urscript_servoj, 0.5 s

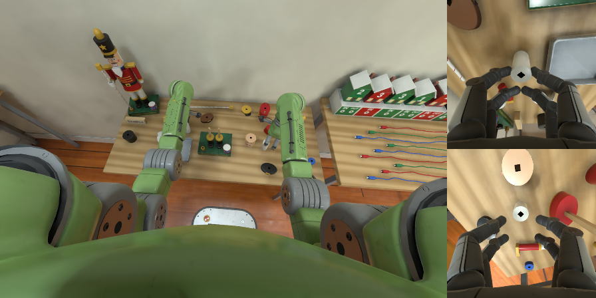R joints 0 -21 81 36 40 -118 62, 492 -195 98, 0 0 -100, 93 -36 0, 49, tips 19 -33 146, 18 32 147, -18 32 146, -18 -32 147. L joints 1 7 44 44 26 -114 30, 568 259 61, 2 21 -98, -99 10 0, 28, tips 19 21 146, 18 -23 146, -18 -9 142, -18 7 143. Torso joints 696. Base. Camera 95 5 801, 43 3 -90, 8 -100 0
servoj([-0.0084, -0.3734, 1.4219, 0.6302, 0.6955, -2.0675, 1.0757]) # right
rq_move(157) # right
set_thumb([0.019, -0.033, 0.146]) # right
set_index([0.018, 0.032, 0.147]) # right
set_middle([-0.018, 0.032, 0.146]) # right
set_ring([-0.018, -0.032, 0.147]) # right
servoj([0.0213, 0.1202, 0.7659, 0.7722, 0.4505, -1.9918, 0.5166]) # left
rq_move(199) # left
set_thumb([0.019, 0.021, 0.146]) # left
set_index([0.018, -0.023, 0.146]) # left
set_middle([-0.018, -0.009, 0.142]) # left
set_ring([-0.018, 0.007, 0.143]) # left
set_torso([0.696])
set_base([0.000, 0.000, 0.0000])

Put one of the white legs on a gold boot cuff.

rq_move(156) # right
set_middle([-0.018, 0.032, 0.147]) # right
servoj([-0.0468, -0.0688, 1.0711, 0.8861, 0.6450, -2.3033, 0.5135]) # left
rq_move(228) # left
set_thumb([0.019, 0.012, 0.143]) # left
set_index([0.018, -0.010, 0.142]) # left
set_base([0.000, 0.000, 0.0001])
